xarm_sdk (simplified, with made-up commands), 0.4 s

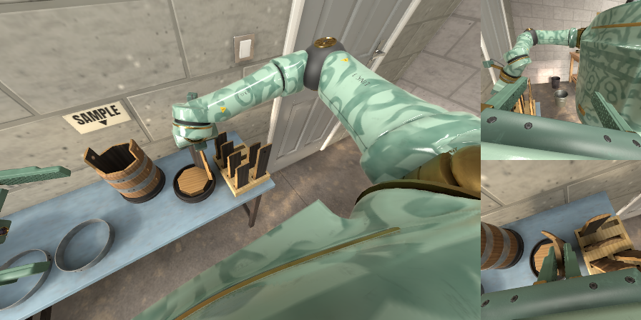R 496 -96 238, 54 -7 -84, -12 -99 1, 12. L 293 151 417, -27 -96 -7, -94 28 -19, 110. Base. Head -30 53. Camera 110 -37 626, 52 -30 -80, -50 -87 0
right.set_servo_cartesian([496.2, -96.4, 238.0, 179.5, -33.0, -6.4])
right.set_gripper_position(95)
left.set_servo_cartesian([293.4, 150.9, 417.3, -110.1, -78.3, -175.9])
left.set_gripper_position(850)
base.move(0.0, 0.0, 0.0)
head.move(-29.7, 53.4)

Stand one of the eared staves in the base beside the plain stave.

right.set_servo_cartesian([496.5, -96.1, 228.4, 179.7, -33.0, -6.5])
right.set_gripper_position(70)
left.set_servo_cartesian([293.2, 150.9, 417.5, -110.1, -78.3, -175.9])
base.move(0.0, 0.1, 0.0)
